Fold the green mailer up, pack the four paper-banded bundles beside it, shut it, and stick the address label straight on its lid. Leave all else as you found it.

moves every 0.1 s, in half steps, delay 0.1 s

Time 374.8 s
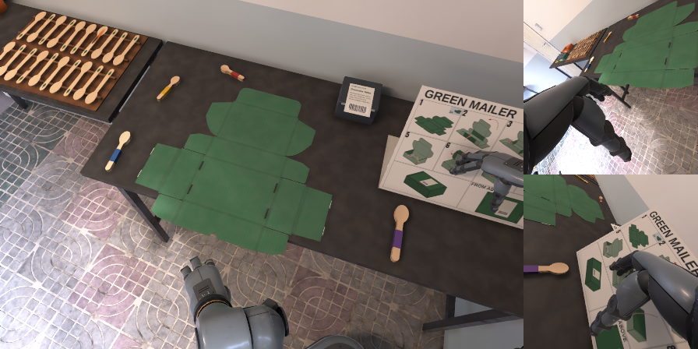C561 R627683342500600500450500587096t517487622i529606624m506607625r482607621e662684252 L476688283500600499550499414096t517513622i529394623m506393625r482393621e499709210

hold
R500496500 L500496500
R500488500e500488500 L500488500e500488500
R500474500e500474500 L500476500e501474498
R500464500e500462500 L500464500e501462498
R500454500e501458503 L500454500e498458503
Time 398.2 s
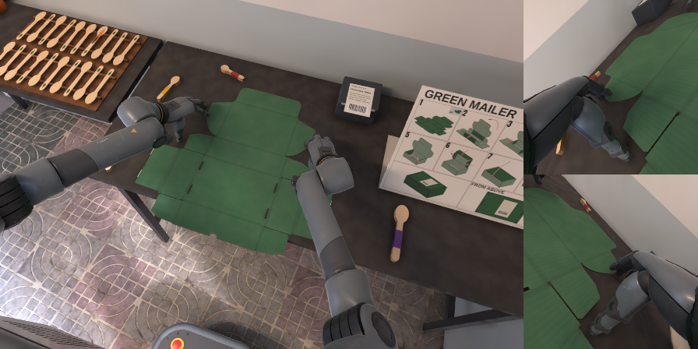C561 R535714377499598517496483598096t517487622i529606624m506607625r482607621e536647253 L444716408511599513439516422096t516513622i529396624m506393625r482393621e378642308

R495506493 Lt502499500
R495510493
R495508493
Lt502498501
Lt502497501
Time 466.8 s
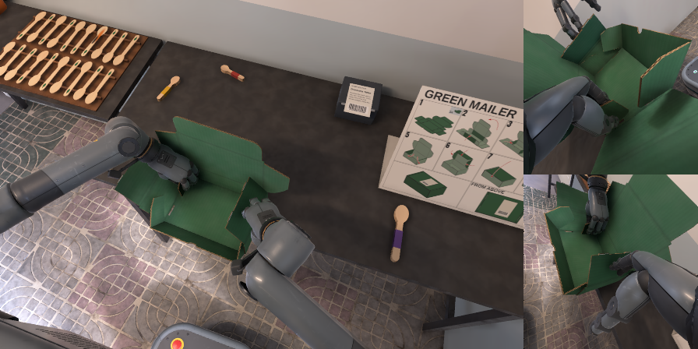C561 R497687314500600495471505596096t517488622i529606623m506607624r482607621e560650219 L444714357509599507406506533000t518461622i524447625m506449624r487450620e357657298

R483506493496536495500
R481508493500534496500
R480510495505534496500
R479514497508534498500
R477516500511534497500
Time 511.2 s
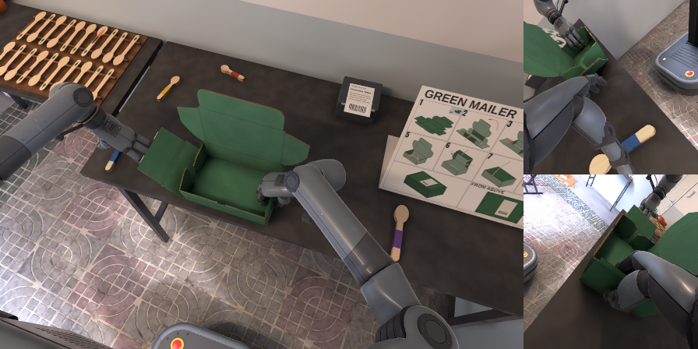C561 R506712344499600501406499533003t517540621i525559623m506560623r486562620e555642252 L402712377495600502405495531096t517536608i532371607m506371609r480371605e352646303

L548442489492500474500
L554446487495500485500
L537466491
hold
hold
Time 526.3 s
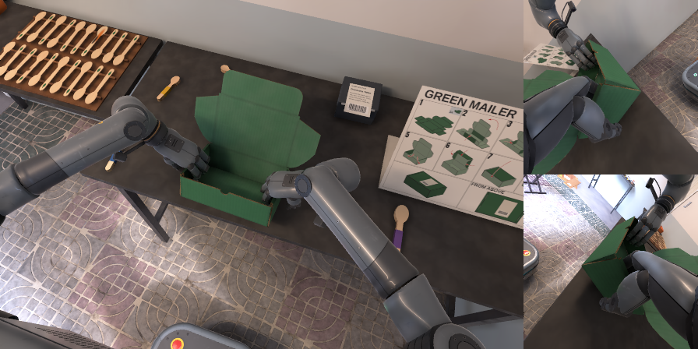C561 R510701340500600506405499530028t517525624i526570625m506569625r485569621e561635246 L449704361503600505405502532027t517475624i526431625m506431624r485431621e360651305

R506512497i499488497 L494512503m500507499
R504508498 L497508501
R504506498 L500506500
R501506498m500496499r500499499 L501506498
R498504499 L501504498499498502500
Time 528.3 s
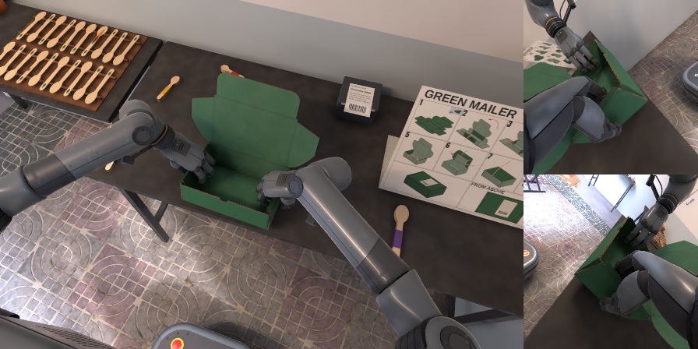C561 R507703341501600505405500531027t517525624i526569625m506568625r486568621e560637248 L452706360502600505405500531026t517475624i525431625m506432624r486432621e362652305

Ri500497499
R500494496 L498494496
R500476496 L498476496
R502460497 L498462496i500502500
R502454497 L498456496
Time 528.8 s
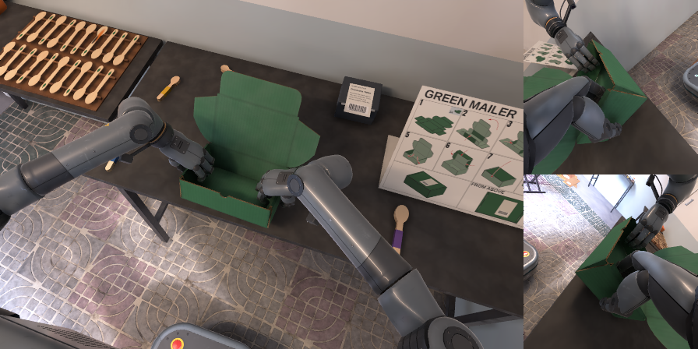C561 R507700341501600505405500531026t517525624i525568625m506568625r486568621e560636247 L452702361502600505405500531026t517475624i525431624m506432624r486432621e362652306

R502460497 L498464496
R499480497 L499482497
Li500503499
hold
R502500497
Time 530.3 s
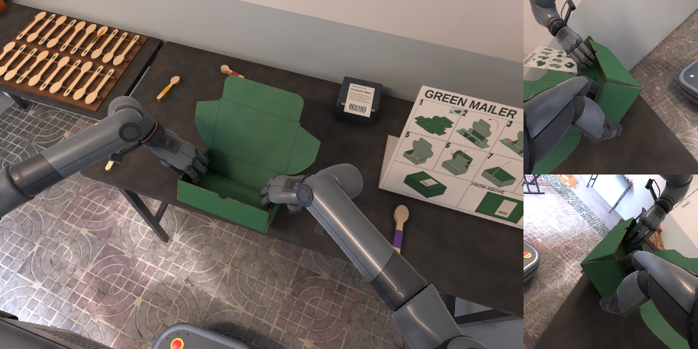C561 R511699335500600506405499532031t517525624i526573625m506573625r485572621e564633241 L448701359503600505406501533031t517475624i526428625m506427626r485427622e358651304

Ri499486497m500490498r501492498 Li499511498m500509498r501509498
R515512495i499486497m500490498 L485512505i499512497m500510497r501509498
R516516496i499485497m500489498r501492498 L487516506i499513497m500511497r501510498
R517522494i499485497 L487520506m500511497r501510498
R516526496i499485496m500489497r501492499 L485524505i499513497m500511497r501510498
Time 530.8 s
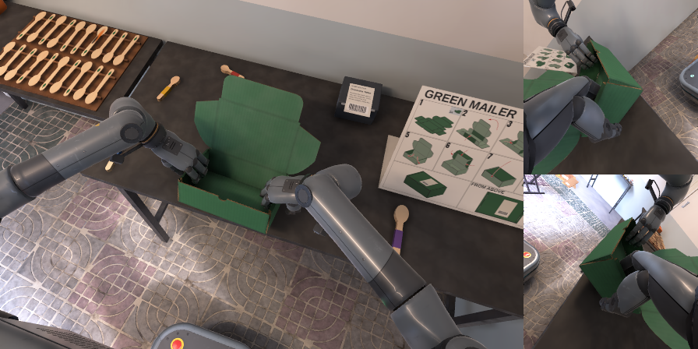C561 R510700335500600506405498532028t517525624i526570625m506570625r485569621e564634242 L449703359503600505406501534029t517475624i526430625m506430625r485430621e359651304

R516524496i499485496 L485524505r501510498
R514518496 L489518507i499513496m500510497
R511512497i499486496 L492512507m500510497
R508508498i499486496 L494508503m500509498
R505508499 L495508501
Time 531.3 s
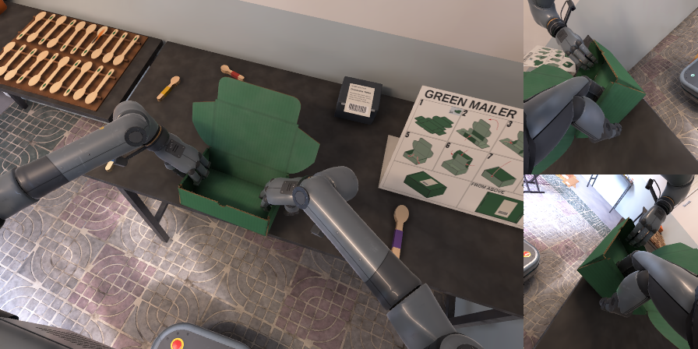C561 R509702336501600506405499532025t517525624i525567625m506567624r486566621e563635242 L450705359503600505406501534025t517475624i525433624m506433624r486433620e360652304

R503508499r500497499 L496508502
R503506499i499490497 L499506502499498502500i499507498m500505499r500504499
R501504498i499492497m500497499r500500499 L500506500r500502500
R499504497i499494498m500498500r500501500 L501504498i500504499m500502500r500501500
R497504498i500495498m500500501r500504501 L502504497i500502500m500501500r500499500
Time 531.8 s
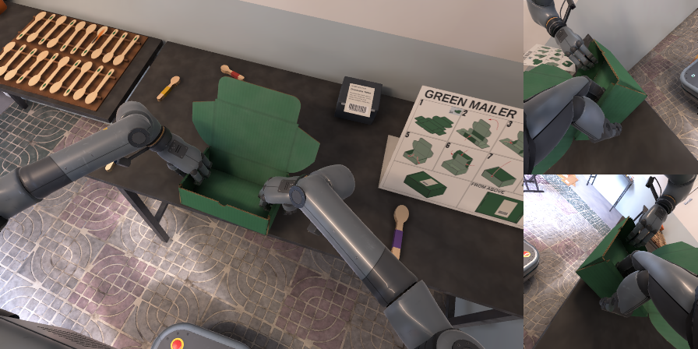C561 R508702337501600505405500533020t517525624i525562623m506563623r486564619e562635243 L451705358502600505406501533021t517475624i525438623m506437623r486437620e361653304

R494502499i500497499m500501501r500504501 L505504496i500501500m500499500r500498500
R494502499i500499500m500503501r500503501 L506502494i500499500m500498500r500496501
R494502499i500501500m500505501 L506500494i500498501m500497501r500496501
Ri500501500 Li500498501m500496501
Ri500502500 L499502497i500498501
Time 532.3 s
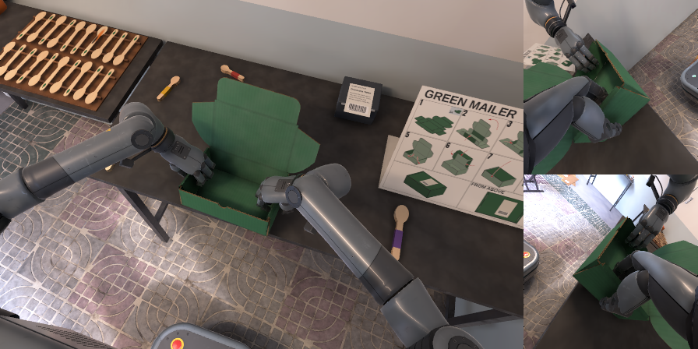C561 R506703337502600505405500533023t517525624i525563623m506566625r486568621e562636244 L453705358502600505406500533023t517475624i525435624m506435624r486433621e362653305

Ri500501500 Li500499500m500498500r500499500
Ri500501501 Lm500499500
Ri500501501
hold
Li500501499
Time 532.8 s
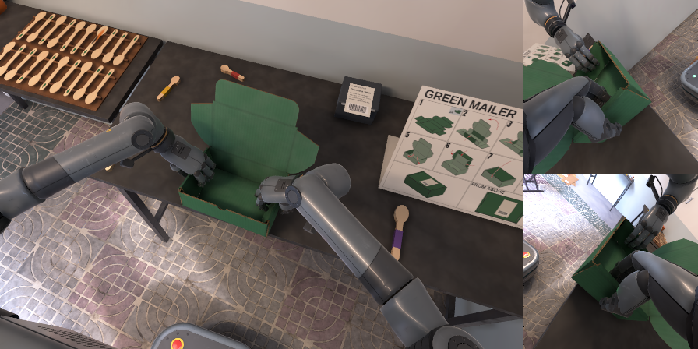C561 R506703337502600505405500533026t517525624i525568625m506568625r486568621e562636244 L453706358502600505406500533026t517475624i525432625m506432624r486432621e362653305

hold
R501506494497502501500 L497506494499502502500
R503516488495502501500 L497516489495502501500
R502526485495502501500i500498499 L497524489494502503500i500502500
R502528485495504501500 L497526489494502503500
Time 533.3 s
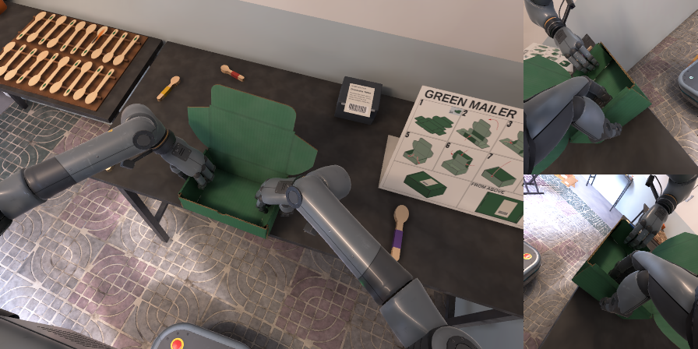C561 R507705336501600502406500533026t517525624i525568625m506568625r486568621e562636244 L452708357501600502406500534027t517475624i526431624m506432624r486432621e362653305

R499528490 L498526492i500502500
R496530495 L497530494
R497522498 L498524496
R499510497
hold
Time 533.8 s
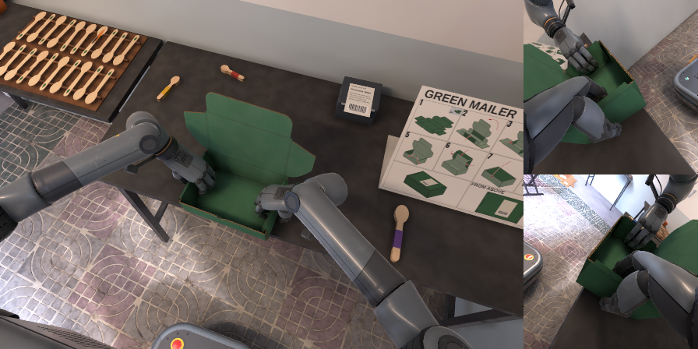C561 R506711335500600500406500535026t517525624i525567624m506568625r486568621e560639244 L452714356500600500406500535026t517475624i525432624m506432624r486432621e364655304

R500502496i500500501
Ri500500501 Lt500499500
Lt500495500i500499500m500505500r500505500
Ri500500499 L499504497
Lt500495500m500499500r500505500
L499504497t500496500m500498500r500505500
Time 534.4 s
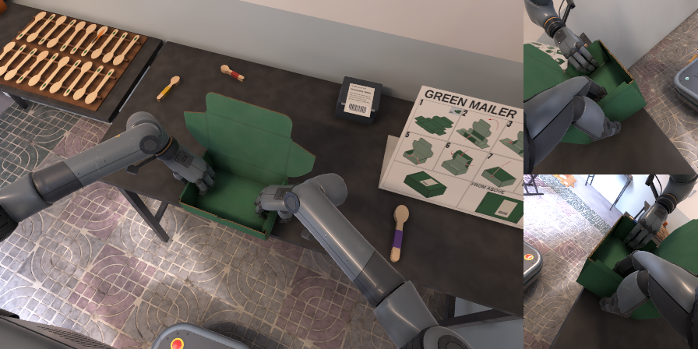C561 R506712335500600500406500535026t517525624i525568625m506568625r486568621e560640244 L452714356500600500406500535021t517470624i525432624m506435625r486436621e364655304

R504500505499500497500m500500499 L498504499t500496500r500499500
R506502517499500495500 L500504500t500496500r500499500
R508502526499500495500 Lt501492497i500504499m500503499r500502499
R512502528497500494500 Lt502478491i499513496m500508497
R510500519499500495500 Lt504468484i498520494m500512496r500505498
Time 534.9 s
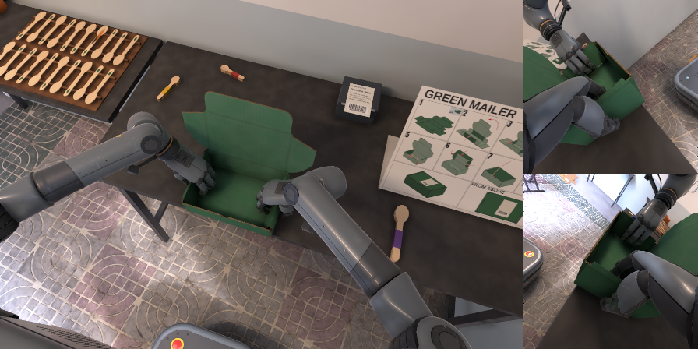C561 R508712339503600498406503535026t517525624i525568624m506568624r486568621e559640248 L452715356500600500406500535013t517463622i525433624m506434624r486437621e365655304

Lt504472485i498519493m500510496r500504499
Rm500500501 Lt504475487i498519493m500509497r500504499
Lm500509497
Rt500501500i500501501 Lt504474487i498519493m500510497
R503500502500498500500i500497501m500495500 Lt504473486i498520493m500510496
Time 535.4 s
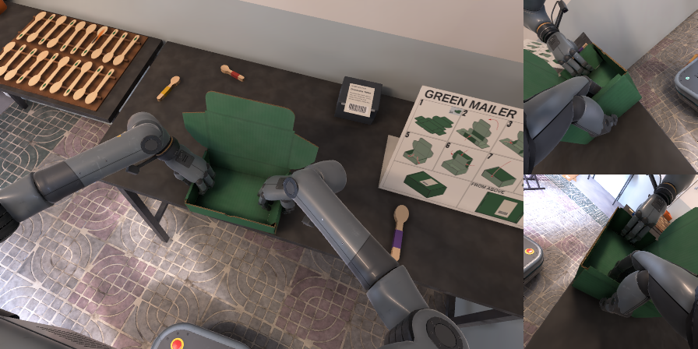C561 R508712341505600498406505534027t517525624i525568624m506569625r485569621e557640250 L452715356500600500406500534003t517457621i525437623m506438623r486440620e365656304

R507500508500494500500i500496500m500494500
R509498512501492498500i499494500m500500499
R509498512501492498500i499494500m500501499
R509498512500494500500i499494500
R509498512500494500500t501510498i500495498m500495499r500499500
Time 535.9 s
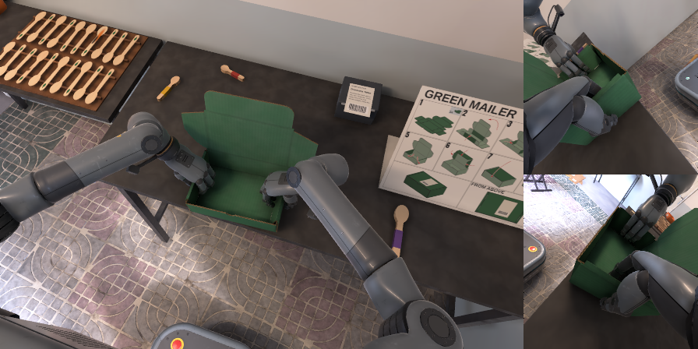C561 R510711344505600498404505529023t517525624i525563625m506567624r486568621e556640253 L452715356500600500406500534003t517457621i525437624m506438624r486440620e365656304

R509496508503494506500t502525492i499488495m500491498r500497499
R510498499505498515500t504535485i499481491m500488496r500495499
R511498493507500520500t504531485i499482491m500491496r500495499
R508496493506500522500t504526487i498481491m500491496r500496499
R508498493504500521500t504525488i498480491m500490496r500497499e478512522
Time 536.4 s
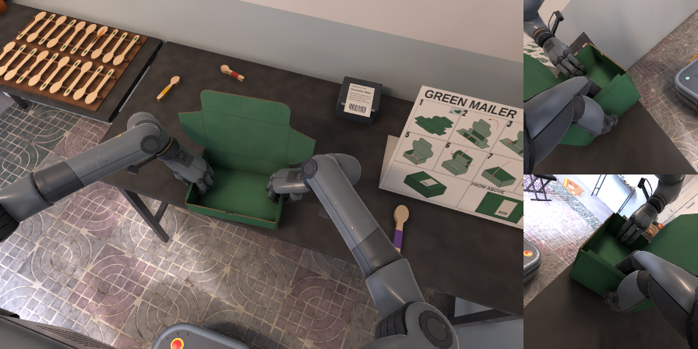C561 R512711346493600502404493526003t517540620i525559623m506560623r486563620e555641253 L452715356500600500406500534003t517457621i525437624m506439624r486441620e365656304

R506500494505500519500i498479491m500489496r500497499
R506498497506500517500
R507498495506500517500i498478490
R507498495504502516500 Lt504474486i498521491r500503499
R507498495503502518500
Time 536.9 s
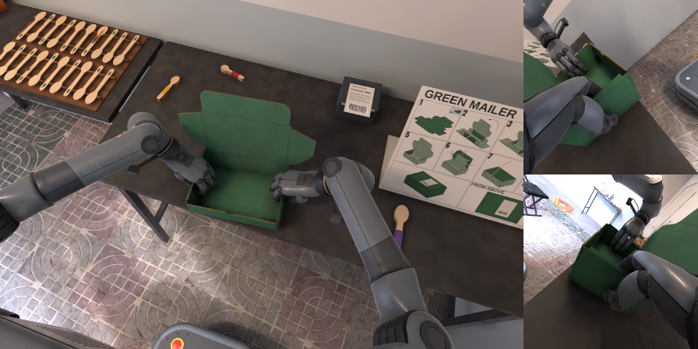C561 R513710346476597507406475524003t517541620i525559624m506561624r486563620e555644251 L453715356500600500406500534003t517457621i525437624m506439624r486441620e365656304

R507498495504500514500t504523489m500488494r500496499
hold
hold
hold
hold
R502498497499500490500 L498504496499496502500
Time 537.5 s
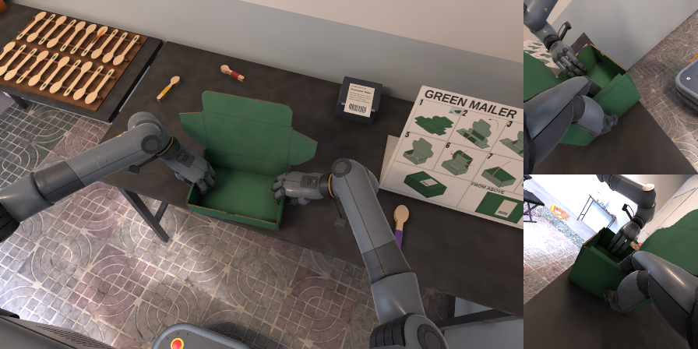C561 R514711345470595508408469524003t517541620i525559624m506560624r486563620e554646250 L453714356501600500406501534003t517457621i525437624m506439624r486441620e365656304

R501500498496498479500 L502504497499490502500t503475487m500510495
R501502498494498474500t504522490m500487494r500495498 L506502494500488500500e524498514
R498504496493498473500 L507500495500488500500
R495504497494496471500 L506500497502488501500
R497504498494498474500t504525488m500489494r500498500 L508500498501488498500
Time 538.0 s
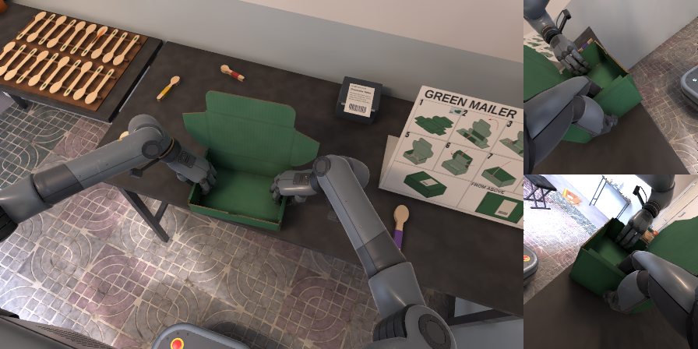C561 R514712346490599502403490523003t517539621i524558624m506559624r486560619e555642252 L454715356500600499403500526003t516458621i525438624m506439623r486440620e364655304

R501504498497502485500 L514500508501498498500t505473486i499518492
R507504500499508495500 L519498520500508500500
R512504500500512500500 L522498526500512500500
R510504499502512501500i498481491m500491495r500498500 L518498524500510500500
R504504498 L511498513501506498500
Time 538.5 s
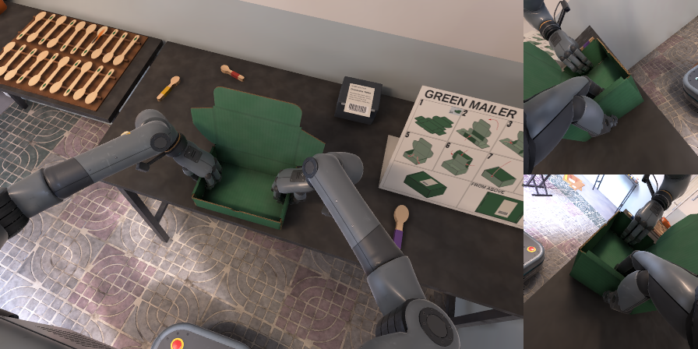C561 R516712347500600500404500529003t517538621i524557624m506558623r486559620e555640254 L458715361499600499404500530003t516459622i525439623m506439623r486439620e371655308

hold
Rr500497499 L502498497
hold
L504498498501500503500
R499506495500502500500 L505500496505500512500
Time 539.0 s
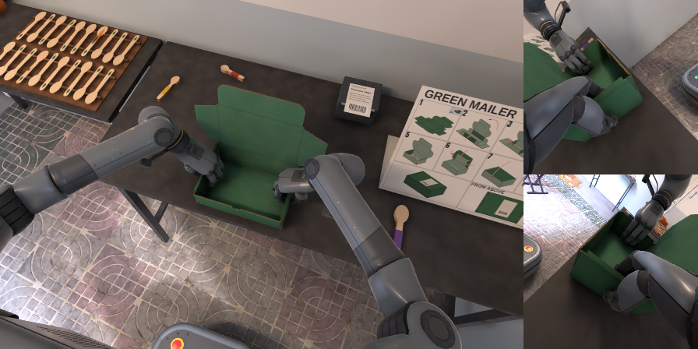C561 R517712347500600500405500530003t517538621i524557624m506558623r486558620e555640253 L458715362500600500405500531003t516459622i525439623m506439623r486439620e371655308

L507502495508498523500
R499508495 L507502495509498528500
R499510495 L507502495511500529500i499516493r500505498
L507504495510500531500
R499512495 L507506495507500527500
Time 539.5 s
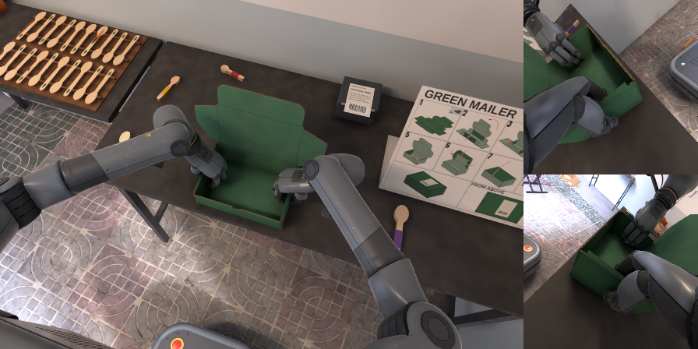C561 R517712347500600500405500531003t517538621i524557624m506558623r486558620e555640253 L459715362478597507407477530004t516460622i525440623m506440623r486441620e376652311

L505506496504500516500
L502504497502500508500t506469484i499514495m500508497r500502500
hold
hold
Lt503483494i500507498m500504499r500501499
Lt499500500i500500499m500501500r500500499
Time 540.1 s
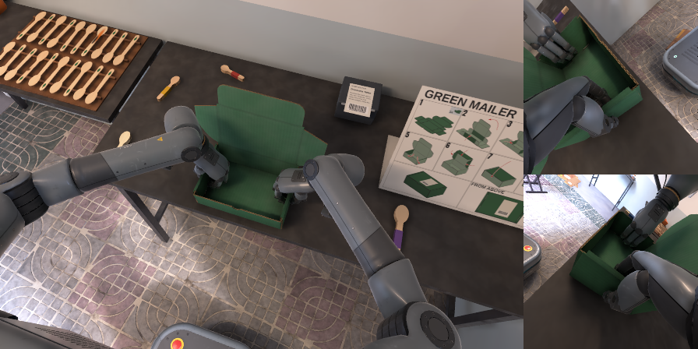C561 R517712347500600500405500531003t517538621i524557624m506558623r486558620e555640253 L459715362469594510410467529005t516462622i525441623m506440622r486441620e380651313

Lt500501500i500499500m500499500r500499500
Lt500501500i500498500m500498500r500498500
Rt504526488r500496499 L499504497t500501499i500498500m500497500r500497500
Lt500501499i500497500m500497500r500497500
Lt500509500i501492501m500492501r500495501
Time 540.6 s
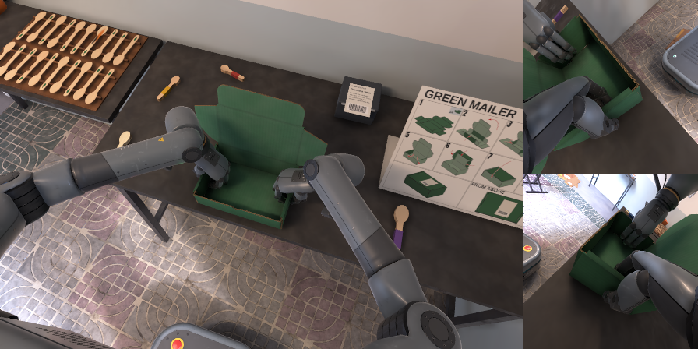C561 R517712347500600500405500531003t517538621i524557624m506558623r486558620e555640253 L459715361468594510410466529011t516465623i525438623m506437622r486439619e380651314

Lt501511501i501490502r500495501
Li501490502m500495502r500495501
Lt501503500i501490501r500497501
Li501490501m500501500
Lt500499500m500502500
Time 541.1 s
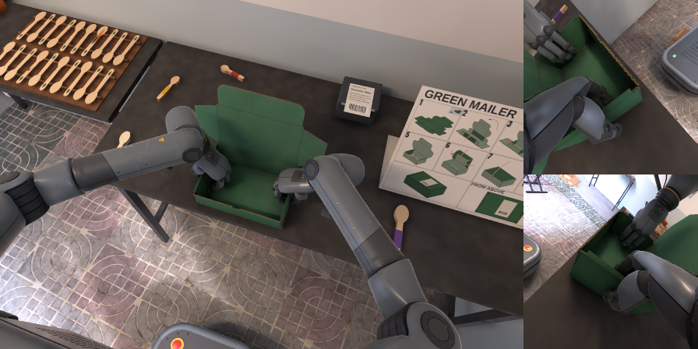C561 R517712347500600500405500531003t517538621i524557624m506558623r486558620e555640253 L459715361467594510411466529029t517475623i526430624m506430625r486432621e380651314

Ri499482491r500495498 L499504497497500494500i501491502m500503500
L498500496495500481500
L495498497491498472500
L494496499490498469500
L494478499492500470500i500503500m500503499
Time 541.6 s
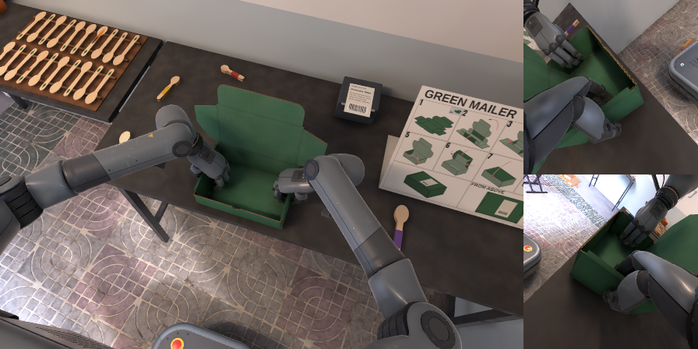C561 R517712347500600500405500531003t517538621i524557623m506558623r486558620e555640253 L460715361482598505406481530032t517475623i526421626m506431625r486432621e376652312

L494452499493500473500i499508499
L496434500494500483500i499509499
L497426498498500496500i499507499
L498440499501500503500
L501472498i500502500
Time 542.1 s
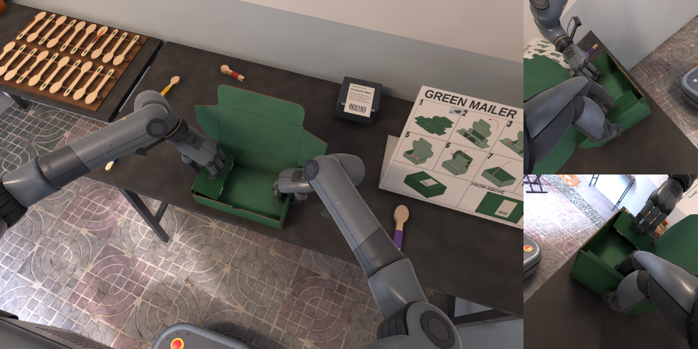C561 R517712347500600500405500531003t517538621i524557623m506558623r486558620e555640253 L460699361498600501405497531027t517475623i526431625m506433624r486432621e370651310

Lt500498500
Lt500499500m500498500
hold
L498502499t500501500
hold
hold
